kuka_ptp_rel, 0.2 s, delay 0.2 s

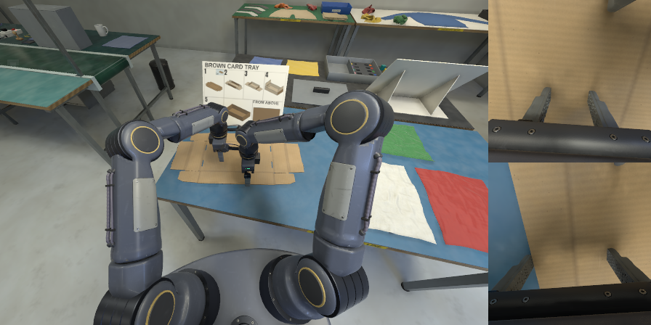R joints -9 42 14 97 -37 54 -36, 473 -80 14, 3 -1 -100, 99 -16 3, 110. L joints -12 61 16 61 -35 70 -63, 589 23 15, 0 0 -100, -99 16 0, 55. Torso joints 397. Base. Camera 46 -10 625, 62 -8 -78, -13 -99 0

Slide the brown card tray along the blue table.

R: PTP_REL {A1 0.02, A2 -0.22, A3 0.12, A4 -0.19, A5 0.17, A6 0.39, A7 -0.20}
L: GRIP(55.0)
